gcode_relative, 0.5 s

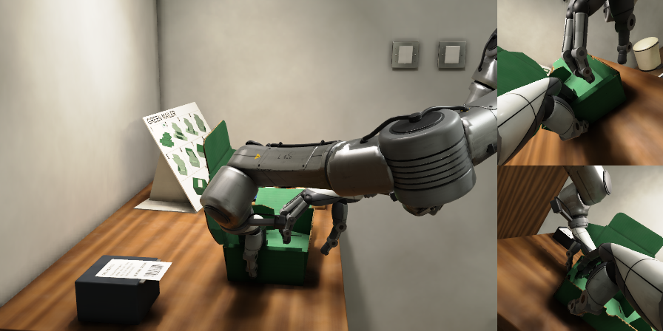R 553 109 84, 34 5 -94, 93 14 35, 64, tips 12 11 134, 24 91 136, 6 91 135, -11 92 131. L 655 121 31, -1 -17 -99, 8 98 -17, 17, tips 16 -36 133, 24 -70 134, 7 -70 134, -11 -68 131. Base. Camera 538 1118 463, 12 -97 -22, -99 -13 -1

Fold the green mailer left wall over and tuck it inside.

T1 G91 G1 X0.0 Y0.0 Z0.0 A0.0 B0.0 C0.0 S64.4
T2 G91 G1 X-0.3 Y-0.3 Z0.5 A0.0 B0.0 C0.0 S2.3
